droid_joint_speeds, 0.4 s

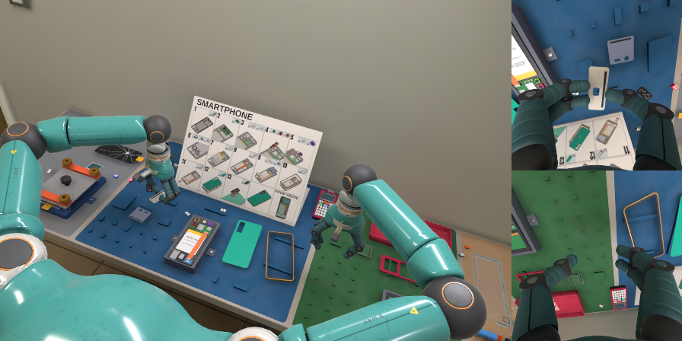R joints 123 88 -86 105 107 -88 -41, 498 -307 128, 1 2 -100, 11 99 2, 56, tips 0 -37 145, 12 36 147, -12 36 147. L joints 112 69 -74 103 99 -92 -50, 510 198 86, -2 2 -100, 33 94 1, 19, tips 0 20 130, 12 -16 130, -12 -16 131. Torso joints 382. Base. Camera -161 -262 881, 73 20 -65, 34 -94 9

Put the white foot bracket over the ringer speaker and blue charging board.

[0.02, 0.01, 0.01, 0.00, 0.01, -0.02, 0.00, 0.56, 0.000, 0.000, 0.000, 0.000, 0.000, 0.000, 0.000, 0.000, 0.000, 0.16, -0.10, -0.12, 0.46, 0.05, 0.17, 2.34, 0.97, 0.000, 0.000, 0.000, 0.000, 0.000, 0.000, 0.000, 0.000, 0.000, -0.007, 0.000, 0.000, 0.000]
